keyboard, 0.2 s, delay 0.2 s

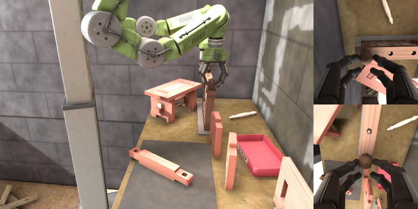R 224 301 937, 0 100 0, 100 0 0, 29, tips 18 -22 147, 18 23 147, -18 18 146, -18 -18 146. L 245 302 1226, -1 100 0, -18 0 -98, 31, tips 18 24 147, 18 -23 147, -18 -18 147, -18 19 147. Base. Camera 534, -1 39 92, 100 2 0

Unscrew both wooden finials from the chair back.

R> q1 x20 thumb 0 4 -4 index 0 -4 -5 middle 0 -3 -1 ring 0 3 -1 L> x22 thumb 0 -17 -16 index 0 23 -25 middle 0 20 -22 ring 0 -20 -22
